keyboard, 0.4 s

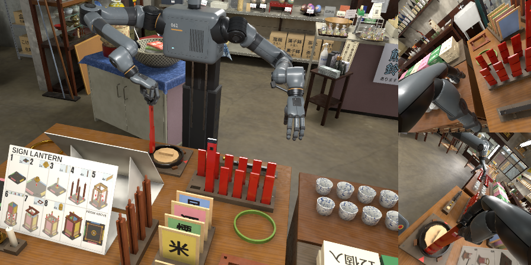R -186 636 1310, 8 100 -1, 97 -8 -22, 1, tips 17 38 123, 24 56 124, 6 55 124, -13 42 56. L 394 684 1188, 0 100 1, 2 -1 100, 96, tips 17 13 122, 29 -106 123, 6 -107 125, -18 -107 121. Base. Camera 938, 2 51 86, 100 -4 0

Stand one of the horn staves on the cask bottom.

R> f9 x1
